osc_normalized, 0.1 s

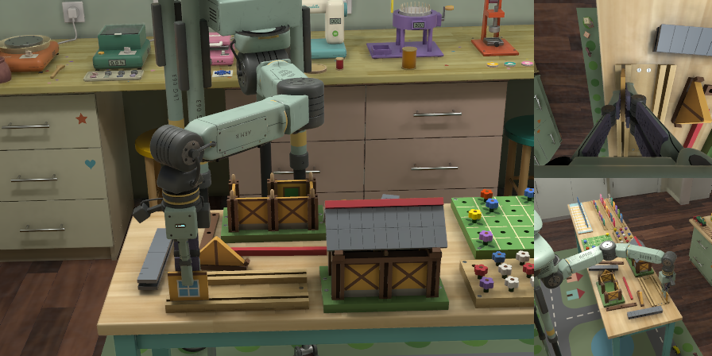R 770 -365 72, 0 0 -100, -93 37 0, 5. Base. Camera 2012 -675 831, -85 32 -41, 37 93 -3

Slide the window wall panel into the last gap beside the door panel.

[0.000, 0.000, 0.061, 0.000, 0.000, 0.000, 1.00, 0.000, 0.000, 0.000]
